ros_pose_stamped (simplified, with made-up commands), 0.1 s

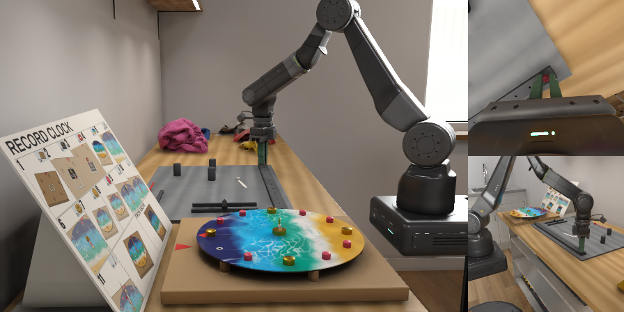R 472 -352 35, 0 0 -100, -50 -87 0, 13. Base. Camera 607 1142 344, -2 -98 -19, -100 3 0
pose: {position: {x: 0.4716, y: -0.3522, z: 0.0353}, orientation: {x: -0.966, y: 0.259, z: 0.001, w: 0.001}}
gripper: {position: 0.0128}
base: {forward: 0.0000, left: 0.0000, turn_left: 0.000}

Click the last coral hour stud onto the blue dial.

pose: {position: {x: 0.4712, y: -0.3519, z: 0.0452}, orientation: {x: -0.966, y: 0.259, z: 0.002, w: 0.001}}
gripper: {position: 0.0028}
base: {forward: 0.0001, left: -0.0001, turn_left: 0.000}
